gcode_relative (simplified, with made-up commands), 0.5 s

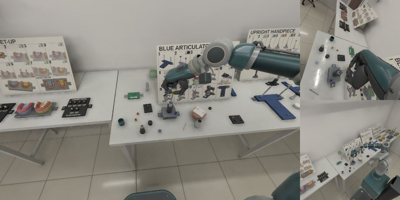R 475 -141 155, 0 0 -100, 47 89 0, 1, tips 18 33 107, 19 56 108, 7 43 69, -10 41 61, -21 40 55. Base. Head -6 49. Camera 131 -12 519, 65 -6 -75, -10 -100 0

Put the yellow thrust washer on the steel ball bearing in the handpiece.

G91 G1 X-0.4 Y0.2 Z-40.1 A0.0 B0.0 C0.0 S0.0
